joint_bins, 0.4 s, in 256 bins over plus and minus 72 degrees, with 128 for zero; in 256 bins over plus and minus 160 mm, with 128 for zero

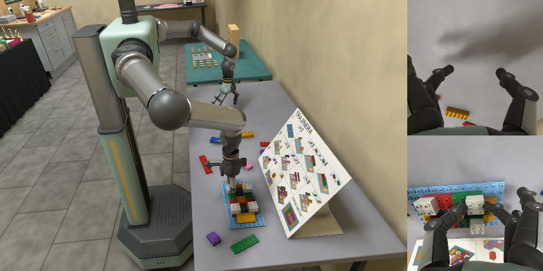R joints 91 71 -122 115 -61 -13 40, 389 -389 804, 0 -1 -100, -1 100 -1, 25, tips 0 -22 144, 23 78 145, 0 21 146, -23 78 145. L joints 78 49 -99 104 -75 -13 -13, 475 259 820, 0 1 -100, 92 39 0, 76, tips 0 48 145, 23 -102 129, 0 -46 146, -23 -101 131. Torso joints 754. Base. Camera 273 -1119 1558, 3 82 -57, 100 -7 -6

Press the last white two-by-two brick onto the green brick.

125 127 127 126 132 127 127 20 128 128 128 128 128 128 128 128 128 128 128 128 128 128 128 128 128 128 128 154 128 128 128 128 128 128 128 128 128 128 128 128 128 128 128 128
